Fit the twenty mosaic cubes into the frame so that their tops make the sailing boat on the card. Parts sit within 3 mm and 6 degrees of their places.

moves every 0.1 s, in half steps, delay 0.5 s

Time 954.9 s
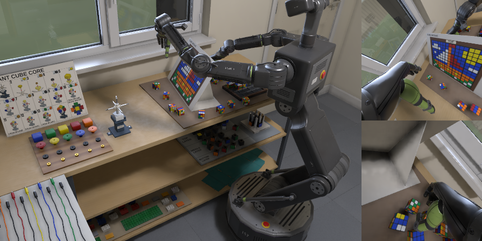C536 R556757747501600499420501561030t516516607i516578608m506544574r490540566l479539559e650686723 L487687669500600500498500400096t515512623i521394624m504394625r487393622l472396602e528670593

hold
hold
R503496501
hold
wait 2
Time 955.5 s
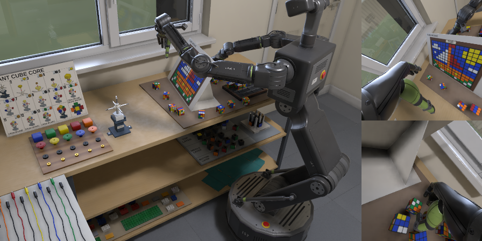C536 R556759748501600500421500561030t516516607i516578608m506544574r490540566l479539559e649688722 L487687669500600500498500400096t515512623i521394624m504394625r487393622l472396602e528670593

R498502492i500499500
R496504484t500504500i500495499m500500499r500500499l500501499
R498502488t500501500i500498499m500499500r500501500l500501500
R500500496t501506499i501494499m500499498r500500498l500500499
R502510499t501500500i500501501m500500501r500500501l500500501
R504520498t500499500
R504520498t500498500r500500501
R502514499
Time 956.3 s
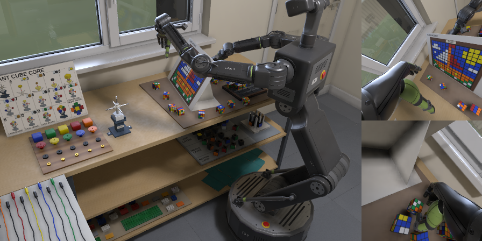C536 R556760747500600500421500561028t516517607i516576607m506544574r490540566l479539559e648688721 L487687669500600500498500400096t515512623i521394624m504394625r487393622l472396602e528670593

R501506497
hold
R502498499500500500500
hold
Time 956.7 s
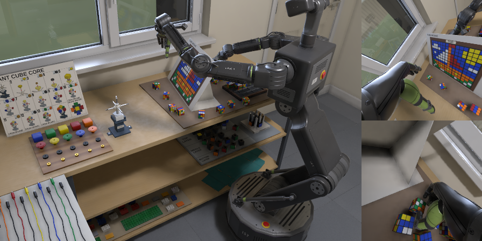C536 R555763746501600500421500561025t516519607i517575608m506544574r490540566l479539559e647690720 L487687669500600500498500400096t515512623i521394624m504394625r487393622l472396602e528670593

hold
Rt501506500i501494500
Rt501505500i500499500
Rt500504499i500496499m500500498r500500499l500500499
